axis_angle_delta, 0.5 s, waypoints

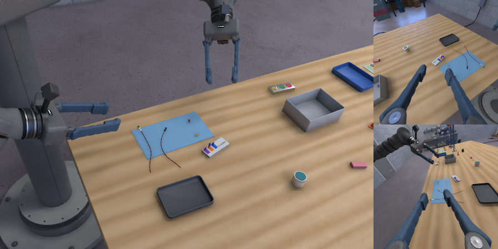R 455 -63 134, 36 87 -35, 92 -40 -6, 44. L 602 241 141, 45 -66 -60, -89 -40 -23, 54. Camera 877 -471 683, -33 64 -70, 84 53 9

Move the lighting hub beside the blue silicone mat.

right position: 1.9 6.1 -4.2; rotation: -0.95 -0.07 0.29 7.9
left position: 4.7 -7.3 -3.8; rotation: 0.82 0.26 -0.51 28.1
